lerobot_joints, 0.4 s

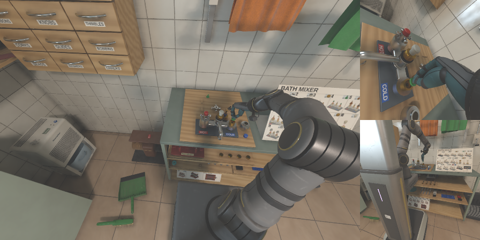R joints 40 15 19 106 39 48 -86, 487 -76 889, 1 0 -100, 77 64 1, 0, tips 15 36 104, 18 44 105, 3 45 106. Torso joints 438. Base. Camera 15 165 1405, 63 6 -77, 9 -100 0
{"j1.pos": 40.1, "j2.pos": 15.4, "j3.pos": 18.8, "j4.pos": 105.6, "j5.pos": 38.6, "j6.pos": 47.6, "j7.pos": -86.0, "grip.pos": 0, "thumb_x.pos": 15.0, "thumb_y.pos": 35.9, "thumb_z.pos": 103.9, "index_x.pos": 17.7, "index_y.pos": 44.0, "index_z.pos": 104.8, "middle_x.pos": 2.7, "middle_y.pos": 44.9, "middle_z.pos": 106.1, "t1.pos": 438.3, "forward.pos": 0.0, "left.pos": 0.0, "turn_left.pos": 0.0}

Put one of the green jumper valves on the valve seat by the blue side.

{"j1.pos": 40.1, "j2.pos": 16.1, "j3.pos": 18.8, "j4.pos": 106.1, "j5.pos": 38.7, "j6.pos": 46.9, "j7.pos": -86.8, "grip.pos": 0, "thumb_x.pos": 13.0, "thumb_y.pos": 41.0, "thumb_z.pos": 101.9, "index_x.pos": 17.7, "index_y.pos": 40.8, "index_z.pos": 103.7, "middle_x.pos": 3.7, "middle_y.pos": 39.9, "middle_z.pos": 104.1, "t1.pos": 438.3, "forward.pos": 0.1, "left.pos": 0.1, "turn_left.pos": 0.0}
